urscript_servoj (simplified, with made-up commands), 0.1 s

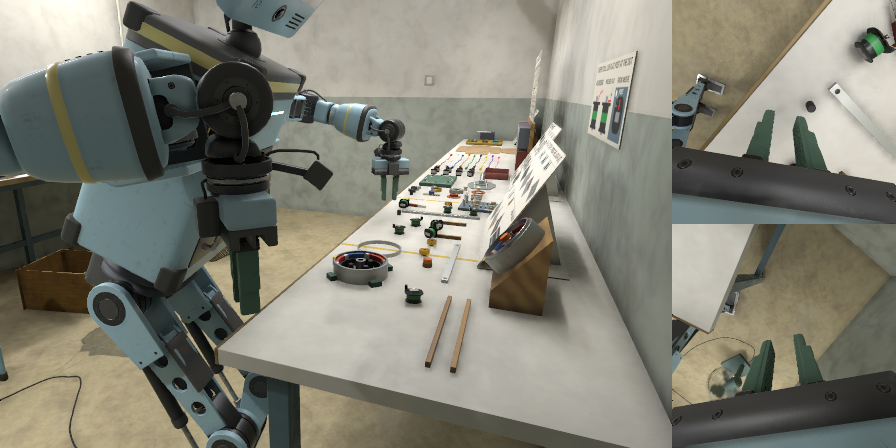R joints 127 109 -92 136 94 -98 -6, 267 -464 169, 1 0 -100, 54 -84 0, 24. L joints 104 90 -91 106 -93 78 -56, 385 529 65, 0 0 -100, 95 30 -1, 24. Torso joints 414. Base. Camera 433 -896 385, -15 95 -28, 99 15 0
right: servoj([2.2151, 1.9100, -1.6053, 2.3752, 1.6328, -1.7092, -0.0996])
right: rq_move(199)
left: servoj([1.8153, 1.5735, -1.5869, 1.8515, -1.6293, 1.3608, -0.9851])
left: rq_move(200)
set_torso([0.414])
set_base([0.000, 0.000, 0.0000])

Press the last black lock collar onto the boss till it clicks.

right: servoj([2.2142, 1.9067, -1.6058, 2.3750, 1.6324, -1.7096, -0.0962])
left: servoj([1.8108, 1.5497, -1.5848, 1.8110, -1.6259, 1.3575, -0.9979])
set_base([0.000, 0.000, 0.0004])
